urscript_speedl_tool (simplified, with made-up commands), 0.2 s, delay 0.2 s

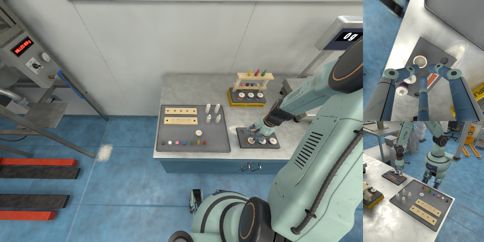R 422 682 316, 1 100 0, 1 0 100, 22, tips 0 -19 147, 16 9 146, -17 9 146. Base. Camera 782, 0 86 52, 100 0 0

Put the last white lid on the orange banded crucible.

speedl(in_tool([0.237, 0.045, -0.006, 0.00, 0.00, 0.00]), a=5)
rq_move(213)
set_thumb([0.000, 0.000, 0.000])
set_index([0.000, 0.000, 0.000])
set_middle([0.000, 0.000, 0.000])
set_base([0.000, 0.000, 0.00])
